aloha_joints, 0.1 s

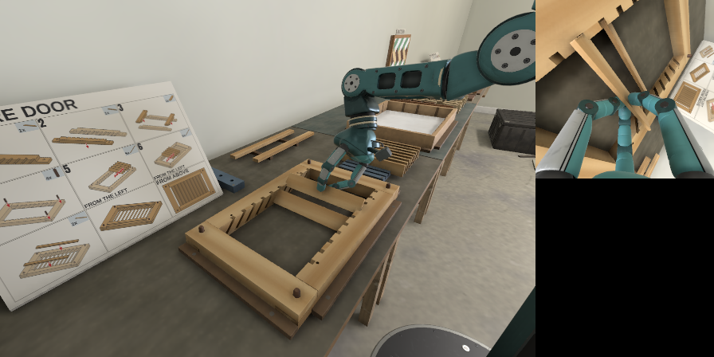R joints 41 16 65 14 -103 -43, 433 -143 45, 54 38 -75, 84 -22 49, 2, tips 0 -7 151, 12 7 152, -6 3 152. Torso joints 835. Base. Camera 475 393 357, 15 -86 -48, -99 -16 -2
[0.707, 0.276, 1.132, 0.253, -1.804, -0.749, 0.01, 0.000, -0.007, 0.151, 0.012, 0.007, 0.152, -0.006, 0.003, 0.152, 0.835, 0.000, 0.000, 0.000]

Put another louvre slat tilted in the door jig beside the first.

[0.723, 0.308, 1.013, 0.300, -1.743, -0.796, 0.01, 0.000, 0.007, 0.144, -0.007, -0.004, 0.140, 0.012, -0.006, 0.139, 0.835, 0.000, 0.000, 0.000]
